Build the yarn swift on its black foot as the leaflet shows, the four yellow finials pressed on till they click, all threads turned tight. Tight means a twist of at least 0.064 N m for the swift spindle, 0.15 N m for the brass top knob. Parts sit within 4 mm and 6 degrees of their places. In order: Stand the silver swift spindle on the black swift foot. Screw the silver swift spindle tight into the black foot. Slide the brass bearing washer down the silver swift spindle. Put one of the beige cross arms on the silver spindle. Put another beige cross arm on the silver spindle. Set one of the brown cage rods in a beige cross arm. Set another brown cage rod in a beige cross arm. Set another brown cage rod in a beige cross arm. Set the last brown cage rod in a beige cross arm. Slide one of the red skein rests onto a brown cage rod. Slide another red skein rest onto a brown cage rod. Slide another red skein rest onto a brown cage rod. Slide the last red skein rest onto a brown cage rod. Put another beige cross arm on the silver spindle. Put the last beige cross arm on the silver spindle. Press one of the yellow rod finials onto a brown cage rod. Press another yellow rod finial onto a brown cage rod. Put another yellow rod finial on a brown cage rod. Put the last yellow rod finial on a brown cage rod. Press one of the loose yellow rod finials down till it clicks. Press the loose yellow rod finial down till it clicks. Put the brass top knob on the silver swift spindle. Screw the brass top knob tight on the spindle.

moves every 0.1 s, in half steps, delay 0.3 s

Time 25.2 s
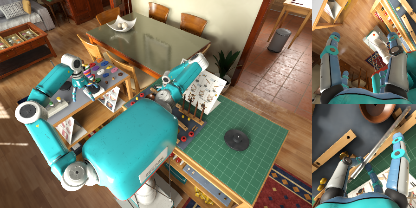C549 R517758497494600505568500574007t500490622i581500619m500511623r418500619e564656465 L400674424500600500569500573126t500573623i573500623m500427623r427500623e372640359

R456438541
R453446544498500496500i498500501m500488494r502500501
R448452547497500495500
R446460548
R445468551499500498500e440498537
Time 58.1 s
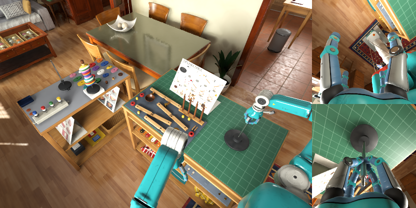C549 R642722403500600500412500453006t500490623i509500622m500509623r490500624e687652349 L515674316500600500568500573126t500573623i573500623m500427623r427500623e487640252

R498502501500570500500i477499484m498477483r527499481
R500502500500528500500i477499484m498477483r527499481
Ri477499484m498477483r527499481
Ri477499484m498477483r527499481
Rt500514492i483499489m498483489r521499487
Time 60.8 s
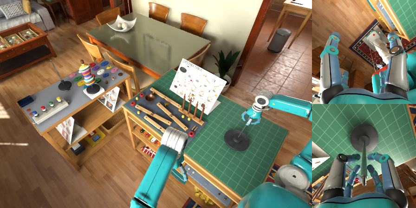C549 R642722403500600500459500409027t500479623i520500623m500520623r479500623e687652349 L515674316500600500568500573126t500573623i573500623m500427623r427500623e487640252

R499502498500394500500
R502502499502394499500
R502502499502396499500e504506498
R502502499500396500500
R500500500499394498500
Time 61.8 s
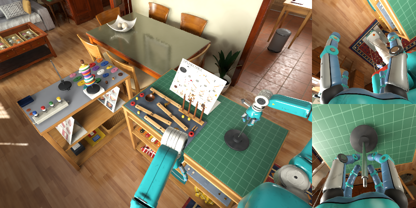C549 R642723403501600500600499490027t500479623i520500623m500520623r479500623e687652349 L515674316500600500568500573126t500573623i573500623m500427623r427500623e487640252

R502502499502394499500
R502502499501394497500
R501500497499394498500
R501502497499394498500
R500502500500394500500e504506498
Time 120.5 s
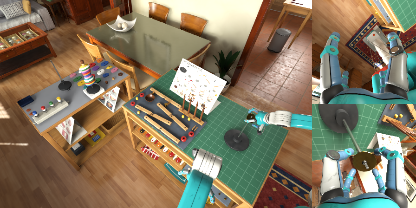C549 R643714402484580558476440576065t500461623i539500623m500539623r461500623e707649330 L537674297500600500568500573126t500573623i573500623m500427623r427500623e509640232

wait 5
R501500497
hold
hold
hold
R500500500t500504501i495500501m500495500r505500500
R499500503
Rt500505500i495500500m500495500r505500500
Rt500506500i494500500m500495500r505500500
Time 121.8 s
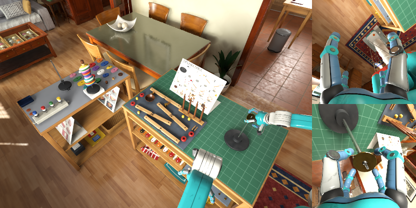C549 R643714401484580558476440576065t500461623i539500623m500539623r461500623e707649330 L537674297500600500568500573126t500573623i573500623m500427623r427500623e509640232

Rt500506500i494500500m500495500r505500500
Rt500501500i499500500m500498500r502500500
Rt500505498i492500498m500492498r508500498
Rt500510496i486500495m500485495r515500495
Rt500512496i482500494m500481494r518500494
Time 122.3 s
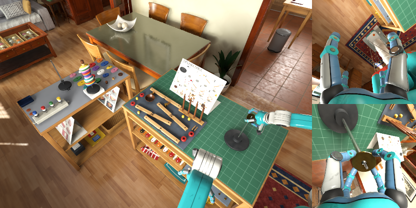C549 R643713402484580558476440576054t500467624i533500624m500534624r466500624e707649330 L537674297500600500568500573126t500573623i573500623m500427623r427500623e509640232

hold
R501500497
Rm500483495
hold
hold
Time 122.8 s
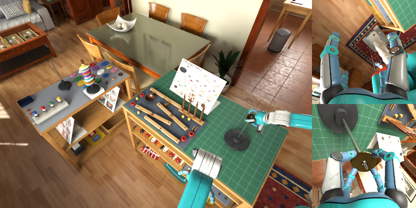C549 R643713402484580558476440576050t500468623i532500623m500532623r468500623e707649330 L537674297500600500568500573126t500573623i573500623m500427623r427500623e509640232

R502500499495500498500
R501500502487500496500
R501500502477500494500
R501500502471500492500
R502500504469500491500
R500500504466500491500
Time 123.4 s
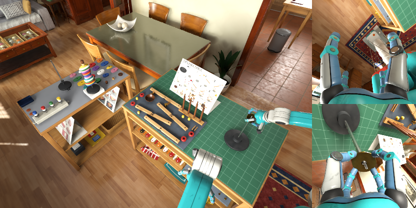C549 R643713402487586550474448582050t500468623i532500623m500532623r468500623e705650332 L537674297500600500568500573126t500573623i573500623m500427623r427500623e509640232

R500502504464500491500
R499502503464500491500
R499502503466500491500
R501502502470500490500
R501500502478500493500
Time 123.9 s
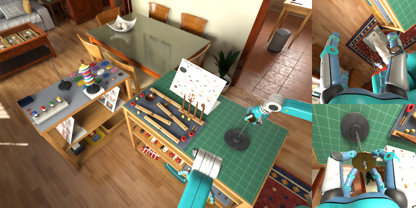C549 R643713403493597523471476593050t500468623i532500623m500532623r468500623e699652339 L537674297500600500568500573126t500573623i573500623m500427623r427500623e509640232

R500500500484500495500
hold
R502500499497500499500
hold
hold
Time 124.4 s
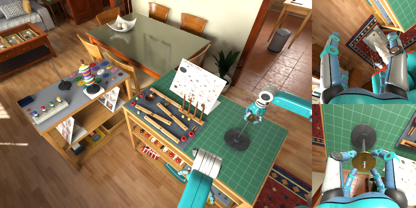C549 R642713403500600500470500595050t500468623i532500623m500532623r468500623e690656347 L537674297500600500568500573126t500573623i573500623m500427623r427500623e509640232

R502504499
R502506499
R501510497
R501512497
R502516499
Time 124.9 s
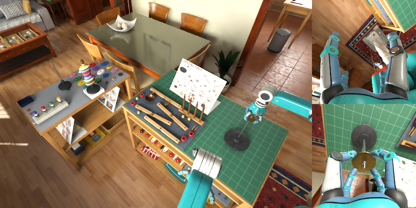C549 R643714403500600500470500595050t500468623i532500623m500532623r468500623e689656348 L537674297500600500568500573126t500573623i573500623m500427623r427500623e509640232

R502518499
R502518499
R501516497
R501510497
hold
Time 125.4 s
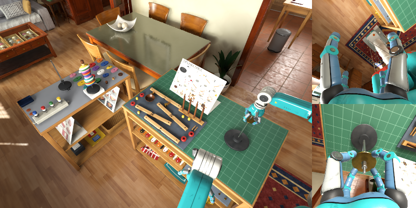C549 R642717403500600500470500595050t500468623i532500623m500532623r468500623e689657348 L537674297500600500568500573126t500573623i573500623m500427623r427500623e509640232

R502502499
hold
Ri505500500m500483494r495500500
Ri507500501r493500501
Ri507500501r493500501
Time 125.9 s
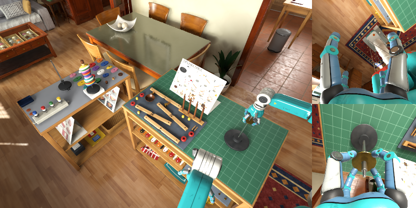C549 R642719403500600500470500595050t500468623i532500623m500532623r468500623e689657348 L537674297500600500568500573126t500573623i573500623m500427623r427500623e509640232

Ri507500501r493500501
Ri507500501r493500501
Ri507500500r493500500
Ri507500500r493500500
Ri507500500r493500500
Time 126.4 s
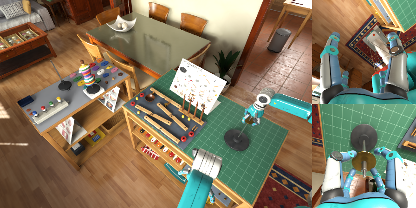C549 R642719403500600500470500595050t500468623i540500624m500532623r460500624e689657348 L537674297500600500568500573126t500573623i573500623m500427623r427500623e509640232

Ri507500500r493500500
hold
hold
hold
Ri505500500r495500500
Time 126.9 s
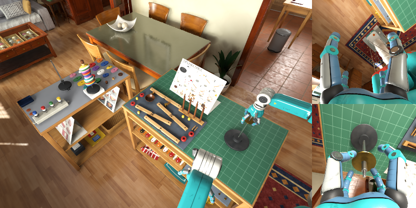C549 R642719403500600500470500595050t500468623i551500624m500532623r449500624e689657348 L537674297500600500568500573126t500573623i573500623m500427623r427500623e509640232

Ri507500499r493500499
Ri507500499r493500499
Ri507500499r493500499
Ri507500499r493500499
Ri506500499
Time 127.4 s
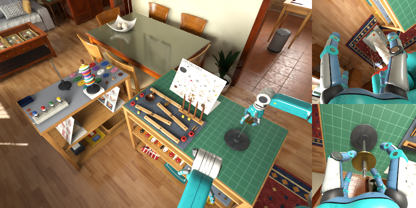C549 R642719403500600500470500595050t500468623i556500624m500532623r444500624e689657348 L537674297500600500568500573126t500573623i573500623m500427623r427500623e509640232

Ri505500499r495500499
hold
hold
Ri502500500r498500500
Ri502500500r498500500
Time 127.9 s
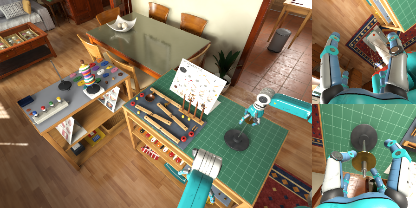C549 R642719403500600500470500595050t500468623i565500623m500532623r435500623e689657348 L537674297500600500568500573126t500573623i573500623m500427623r427500623e509640232

Ri502500500r498500500
Ri502500500r498500500
Ri502500500r498500500
Ri503500500r497500500
hold
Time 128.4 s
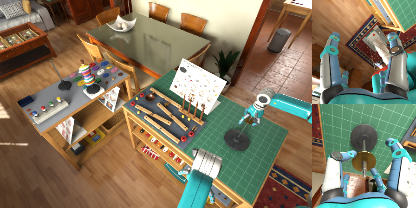C549 R642719403500600500470500595050t500468623i568500622m500532623r432500622e689657348 L537674297500600500568500573126t500573623i573500623m500427623r427500623e509640232

hold
hold
Ri504500499r496500499
hold
Rr496500499
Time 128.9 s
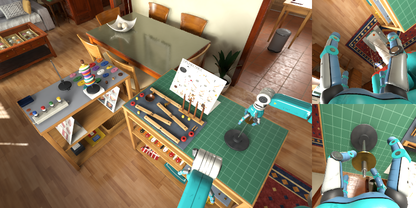C549 R642719403500600500470500595050t500468623i571500622m500532623r428500622e689657348 L537674297500600500568500573126t500573623i573500623m500427623r427500623e509640232

Ri504500499r496500499
Rr496500499
Ri504500498r496500498
hold
hold
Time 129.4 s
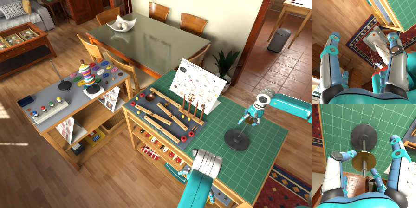C549 R642719403500600500470500595050t500468623i577500621m500532623r422500621e689657348 L537674297500600500568500573126t500573623i573500623m500427623r427500623e509640232

hold
R498506496505500479500e482496509
R495510496512502458500
R491512496517500446500
R491514496519500441500
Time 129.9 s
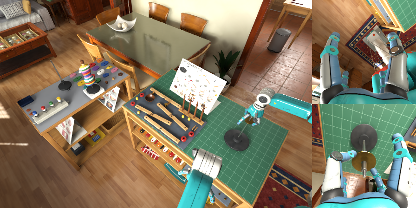C549 R643719403502600501470500595050t500468623i580500619m500532623r420500619e689657348 L537674297500600500568500573126t500573623i573500623m500427623r427500623e509640232

R493512495519500436500
R491512496521500435500
R494510496518500443500
R495508496516500456500
R498506496512500485500
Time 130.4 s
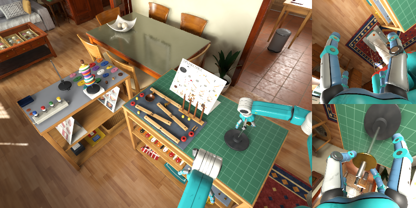C549 R642722403552584516470500595050t500469623i580500619m500532623r419500619e675660355 L537674297500600500568500573126t500573623i573500623m500427623r427500623e509640232

R503506496508500516500
R505506497508498532500
R505508497508498532500
R503518496509498522500
R501530497513498511500
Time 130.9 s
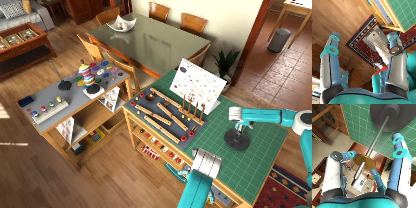C549 R642723403562574526470491595049t500469623i580500619m500531622r419500619e670662357 L537674297500600500568500573126t500573623i573500623m500427623r427500623e509640232

R501550497
R501564497
R502580499e480524510
R502588499
R499592498
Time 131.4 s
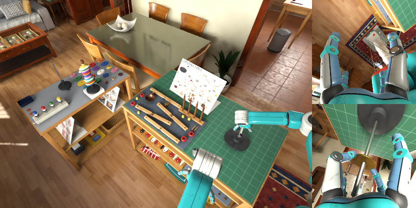C549 R642734403553578532470482594049t500469623i580500619m500531622r419500619e674665356 L537674297500600500568500573126t500573623i573500623m500427623r427500623e509640232

R499590498
R501576497
R501556497
R501538497
R502522499
